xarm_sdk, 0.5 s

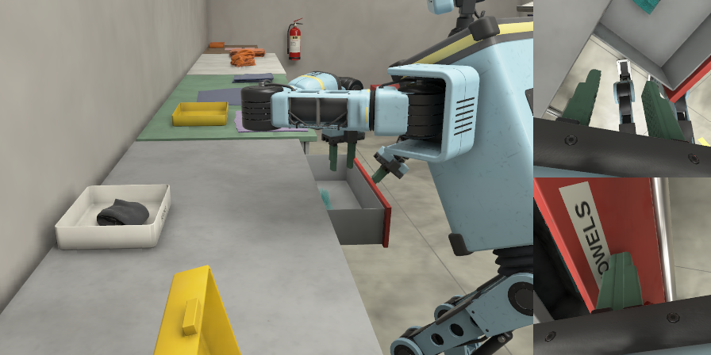R 481 -187 735, 41 48 -77, -49 -59 -63, 0. L 377 106 893, 1 0 -100, -29 -96 0, 44. Base. Camera -463 1141 1330, 70 -63 -34, -67 -74 -1
right.set_servo_cartesian([481.1, -186.8, 734.8, -140.6, -0.5, -40.2])
right.set_gripper_position(0)
left.set_servo_cartesian([377.1, 106.5, 892.5, -180.0, -0.7, -16.8])
left.set_gripper_position(340)
base.move(0.0, 0.0, 0.0)

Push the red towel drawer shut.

right.set_servo_cartesian([552.5, -101.6, 736.1, -140.3, -0.5, -40.2])
left.set_servo_cartesian([377.4, 106.6, 892.4, -180.1, -0.6, -16.8])
base.move(-0.1, 0.1, 0.0)
